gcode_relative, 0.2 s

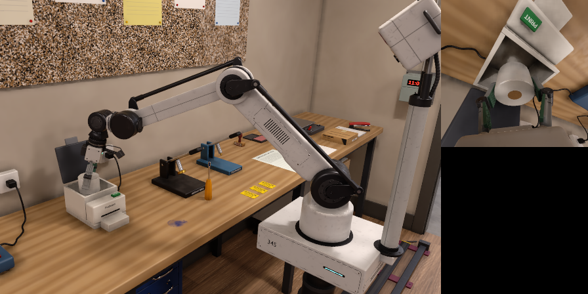R 442 -770 126, 18 -18 -97, 70 71 -1, 73. Base. Camera 1157 442 751, -73 -59 -33, -64 77 4

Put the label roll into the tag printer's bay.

G91 G1 X-0.1 Y0.6 Z-24.2 A0.0 B0.0 C0.0 S63.9
